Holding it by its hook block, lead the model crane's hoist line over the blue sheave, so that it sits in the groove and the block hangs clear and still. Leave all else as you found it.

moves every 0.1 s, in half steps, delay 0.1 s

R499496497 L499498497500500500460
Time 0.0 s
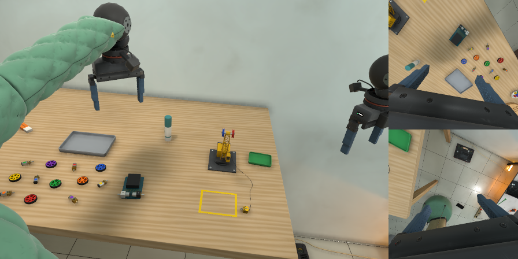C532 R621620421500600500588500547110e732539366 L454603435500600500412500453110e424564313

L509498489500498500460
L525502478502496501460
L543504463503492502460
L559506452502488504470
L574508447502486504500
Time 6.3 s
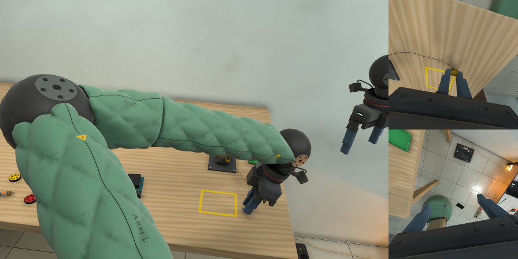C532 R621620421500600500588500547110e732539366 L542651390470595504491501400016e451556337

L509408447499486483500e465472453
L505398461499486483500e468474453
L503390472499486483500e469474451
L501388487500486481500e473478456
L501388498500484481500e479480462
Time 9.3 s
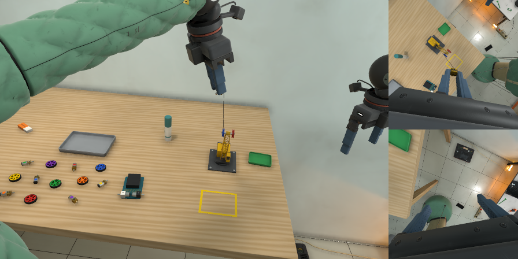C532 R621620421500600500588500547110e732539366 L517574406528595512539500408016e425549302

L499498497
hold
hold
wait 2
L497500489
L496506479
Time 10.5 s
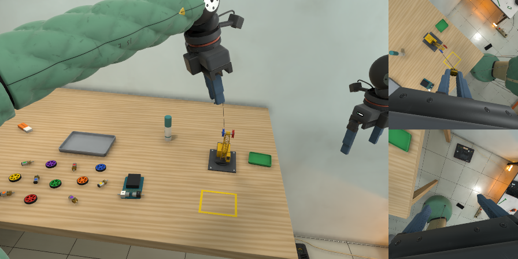C532 R621620421500600500588500547110e732539366 L516578399528595513539501408016e422551298

L496516472
L495518474
L497518475
L497518475e491510492
L498520473e490508489
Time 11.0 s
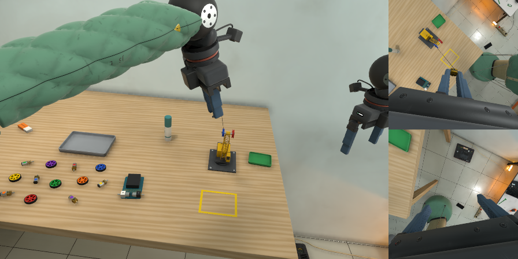C532 R621620421500600500588500547110e732539366 L516583393528595512539500408016e418553294

L498524473
L499532471
L500540469500500496500
L501548468502500492500
L505560468504500489500
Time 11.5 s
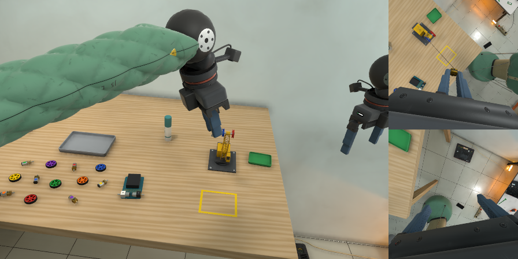C532 R621620421500600500588500547110e732539367 L516592387530595513539500408016e414557289

L508572472508500484500e471556475
L511584478511500478500
L511592486511500474500
L510594499512500472500
L507596511512500472500e477594488
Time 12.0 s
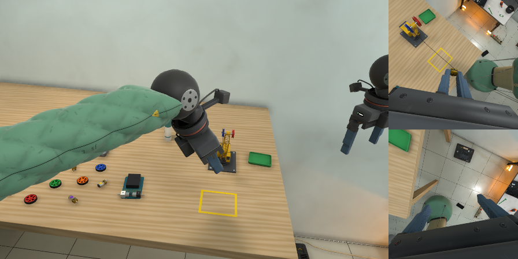C532 R621620421500600500588500547110e732539367 L518613382545587520539500408016e406572282

L506588525513500471500e482588491
L508586537514500469500
L508576549515500467500
L507572558515500467500
L510562569516500465500
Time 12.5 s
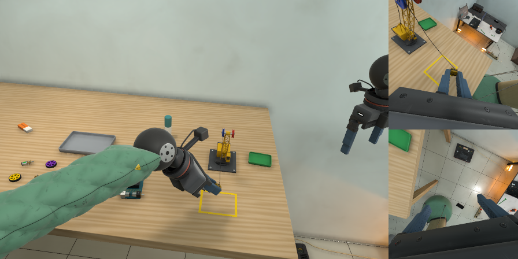C532 R621620421500600500588500547110e732539367 L520635391567569528539500408016e402596280

L510552576516498465500
L512538577514498464500
L511526574515500467500
L508514563512500472500e524588533
L506504548510498480500e523568528
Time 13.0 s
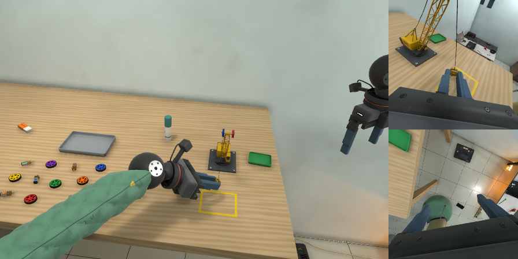C532 R621620421500600500588500547110e732539366 L523647410583543535539500408016e405623286

L506498529506498487500e516546519
L504498516505500491500e512532514
L502496508e508520510
hold
hold
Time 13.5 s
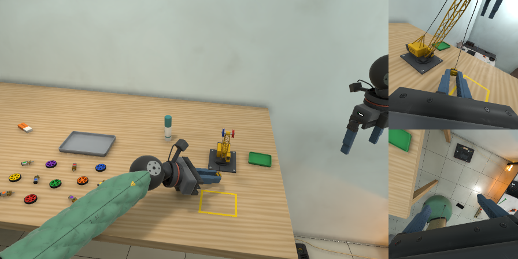C532 R621620421500600500588500547110e732539366 L524647416586534537539500408016e408632290

hold
hold
L499498497500500500528
hold
hold
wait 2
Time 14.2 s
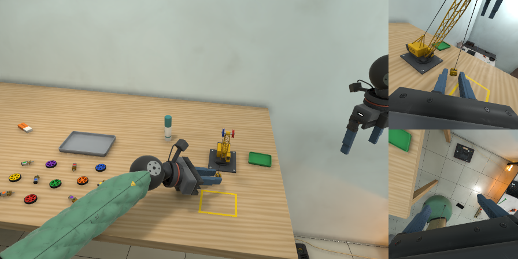C532 R621620421500600500588500547110e732539367 L524648416586534537539500408037e408633290

hold
L493494496
L481488489
L466482482
L455474478
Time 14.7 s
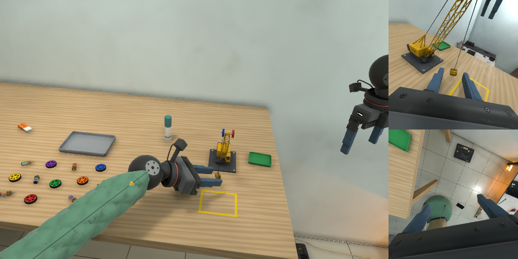C532 R621620421500600500588500547110e732539367 L523647416586534537539500408044e407632289

L447468475
L439460473
L442460472
L450460475
L460466481e489486475
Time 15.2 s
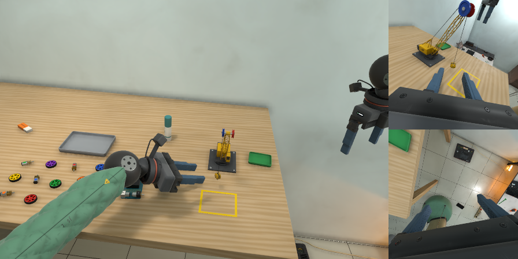C532 R621620421500600500588500547110e732539366 L509639410586534537540500408044e403630278

L470474484
L483482490
L491490495
hold
L499498497
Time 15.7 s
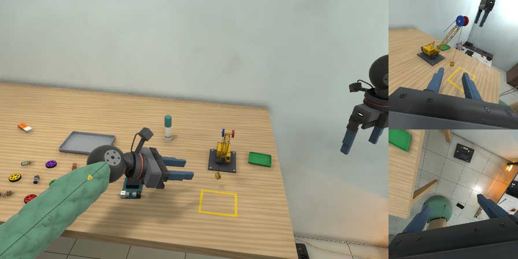C532 R621620421500600500588500547110e732539367 L503634407586534537539500408044e401627273

hold
hold
hold
L501498498
hold
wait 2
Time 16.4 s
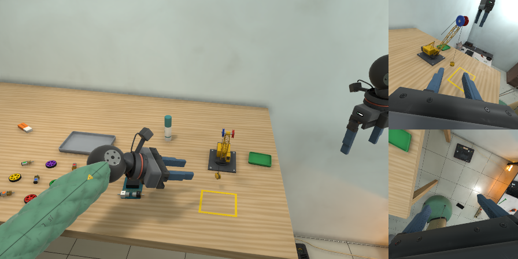C532 R621620421500600500588500547110e732539366 L503634407586534537539500408044e401627273

hold
hold
hold
hold
hold
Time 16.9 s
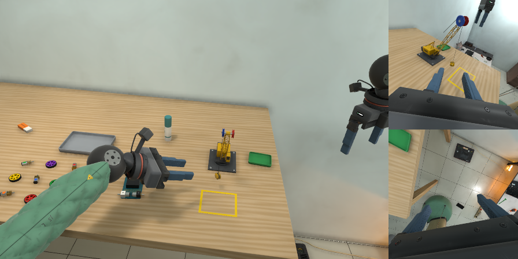C532 R621620421500600500588500547110e732539366 L503634407586534537539500408044e401627273

hold
hold
hold
hold
hold
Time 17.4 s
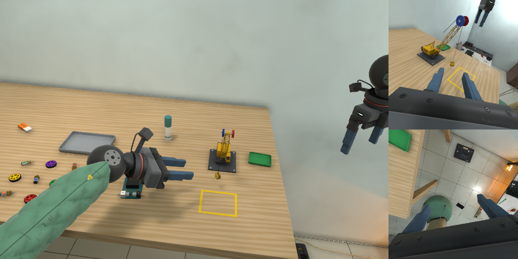C532 R621620421500600500588500547110e732539366 L503634407586534537539500408044e401627273

done
